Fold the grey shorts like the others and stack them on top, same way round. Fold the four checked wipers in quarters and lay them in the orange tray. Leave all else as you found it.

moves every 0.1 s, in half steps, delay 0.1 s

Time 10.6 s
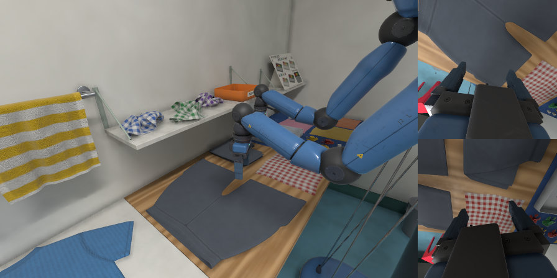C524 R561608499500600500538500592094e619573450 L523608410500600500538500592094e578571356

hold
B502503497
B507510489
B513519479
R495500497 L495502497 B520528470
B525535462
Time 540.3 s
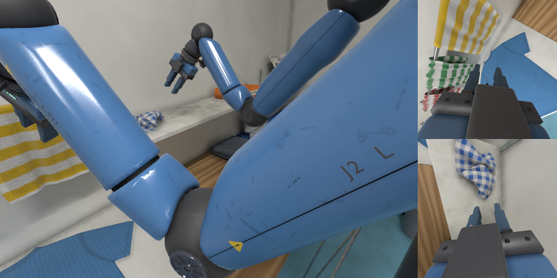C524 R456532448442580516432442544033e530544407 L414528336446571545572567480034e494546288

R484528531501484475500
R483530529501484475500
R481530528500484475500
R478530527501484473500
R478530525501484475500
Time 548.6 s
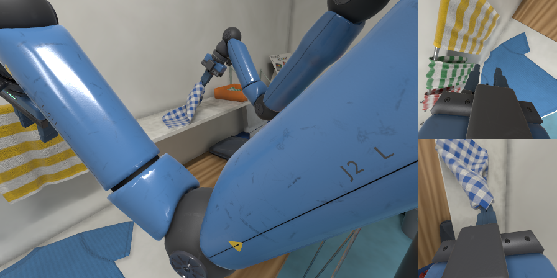C524 R490535476442580517433442546002e549547419 L414528336446571545572567480034e494546288

R557534536494508491500
R553540535494508491500
R549546535492508494500
R544546534492506494500
R535540530494506493500
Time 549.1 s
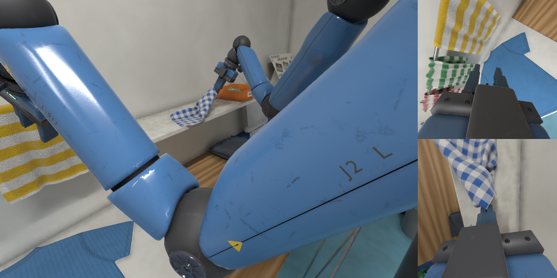C524 R503545485448584514433449554002e555548420 L413528336446571545572567480034e494546288

R525530524497506495500
R516522514
R510512508499502498500
R505504503
hold
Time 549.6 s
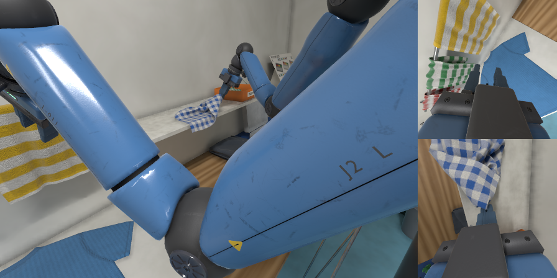C524 R508552490452586514433453557002e558548421 L413528336446571545572567480034e494546288

R500500500
hold
hold
hold
hold
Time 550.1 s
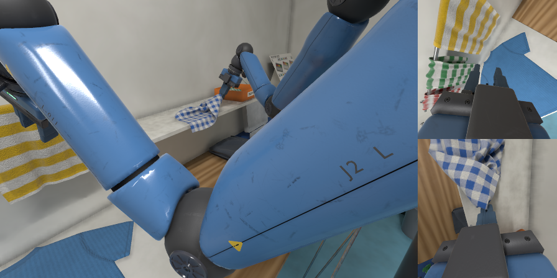C524 R508552490452586514433453557002e558548421 L414528336446571545572567480034e494546288

hold
hold
hold
R498498499
R495498495500498500500 B500499498
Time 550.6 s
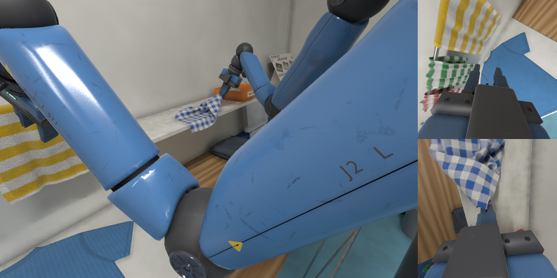C524 R508552490452586514433453557002e558548421 L414528336446571545572567480034e494546288

R490500492 B500498496
R485500490500498500500 B499498494
R478500489 B499497493
R475500484498496501500 B499496491
R470500479498494501500 B499495489
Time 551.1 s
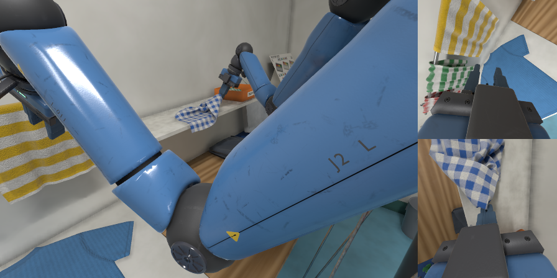C524 R508552490452586514433453557002e559548421 L415528340447571546571567479034e494546290

R465500478500494500500 B499495487
R460500476500496500500 B499494486
R455500473500494500500 B499494485
R452500469500494500500 B499493484
R451498465500494500500 B498492482
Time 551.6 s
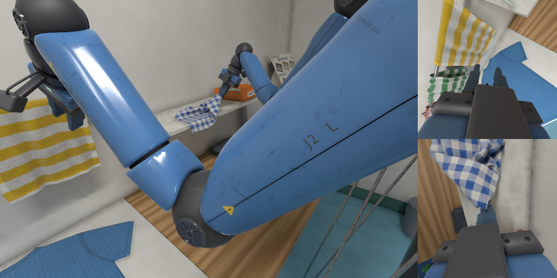C524 R507552490452587514432453557002e561548423 L418528352450571549570567475034e494546298

R447498465501492502500 B498492481
R445500465499492502500 B498492480
R442500462498492501500 B498491479
R440498460500490500500 B498491478
R438498461500490500500 B498491477
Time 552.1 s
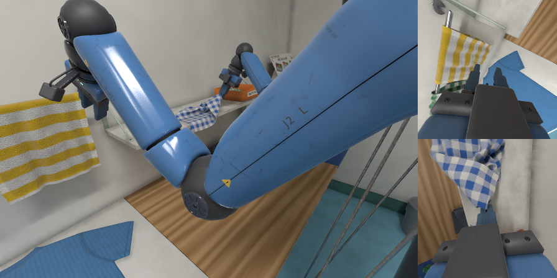C524 R508552490452586514432453557002e566549425 L425528371454571553568567469034e496546311

R435500459500492500500 B498491477
R435500458500492500500 B498490477
R434498456500490500500 B498490477
R434498456501490502500 B498490476
R437500457501490502500 B498490477
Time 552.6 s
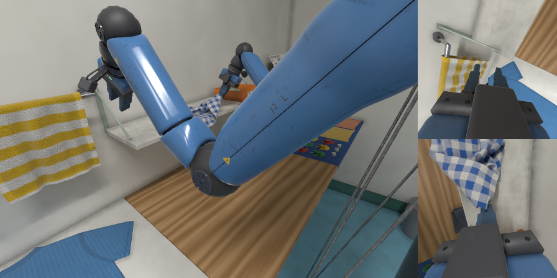C524 R508552490452586514432453557002e570548427 L433528390459571557565567463034e499546323

R437500459498492501500 B498490477
R435498459498492501500 B498491477
R437498459500490500500 B498491477
R440498460500492500500 B498491479
R442498462500492500500 B498491480
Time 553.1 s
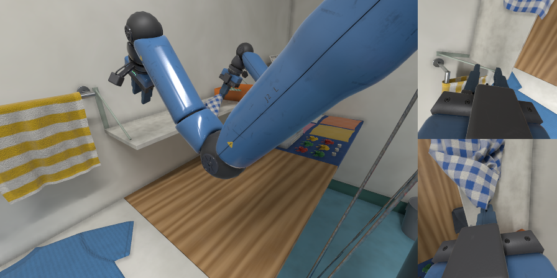C524 R508552490452586514432453557002e574547429 L442528406464571560562567458034e502546333

R445500465500492500500 B498492480
R449500466500492500500 B499492481
R452498467501494502500 B499493482
R453498471501494502500 B499493484
R458498474500494500500 B498494485
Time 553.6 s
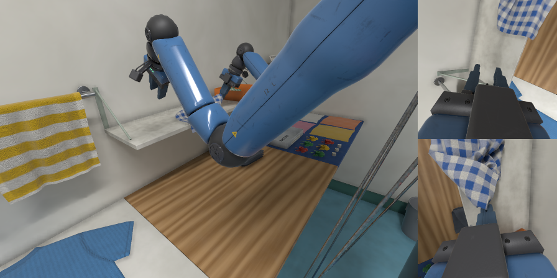C524 R508552491451586514433453557002e579546431 L453528421469571563558567453034e507546345

R462498475500494500500 B499494487
R467500476500496500500 B499495488
R472500481500496500500 B499496490
R477498485 B499496491
R482498488500498500500 B499497493
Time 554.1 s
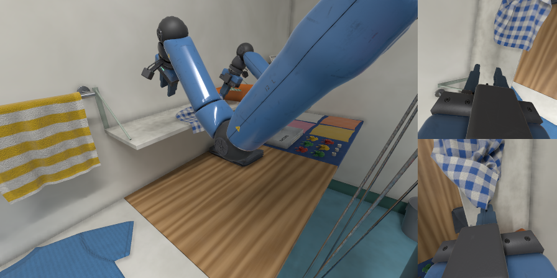C524 R509552491452586514433453557002e581545431 L459528428471571564556567451034e510546349

R485500492 B500498495
R490500494 B500499497
R495498495
hold
hold
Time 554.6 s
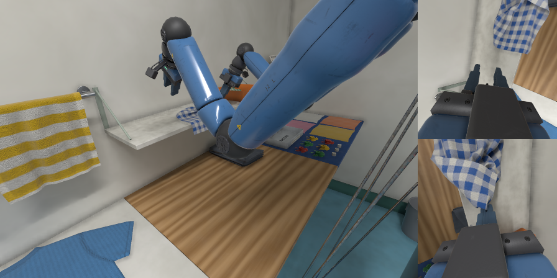C524 R509552491452586514433453558002e581544432 L461528430472571565555567450034e511546352

hold
hold
hold
hold
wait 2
R499492498501500502500 L500500494501500498500
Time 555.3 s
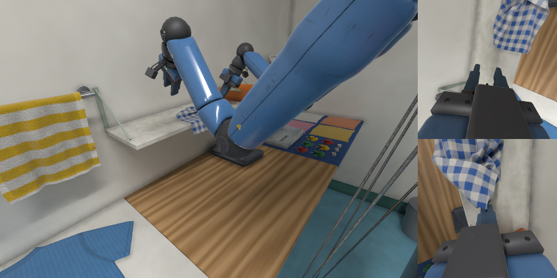C524 R509552491452586514433453558002e581544431 L461528430472571565555567450034e511546352

R499486496503500503500 L503500489503500495500
R496474493503500505500 L505502480504498493500
R494462487506500507500 L506502469508498490503
R493448483508498508500 L507508457512496484500
R490438478509498512500 L509512448513494480505
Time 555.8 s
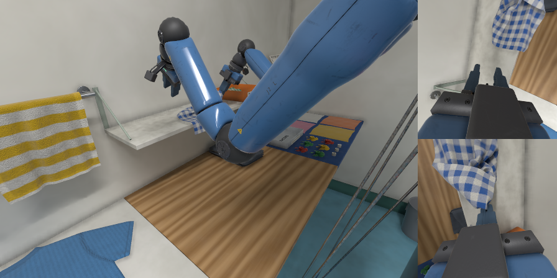C524 R508547489448584517435449556002e581544431 L461528426476570567560565453034e511548348

R488432472512498515500 L512516443515496477500
R492434471512498515500 L515520440517496477507
R494438469510498516500 L517524441518494474500
R493444467510498514500 L518526445518494474500
R494448464509498512500 L519532447518494474500
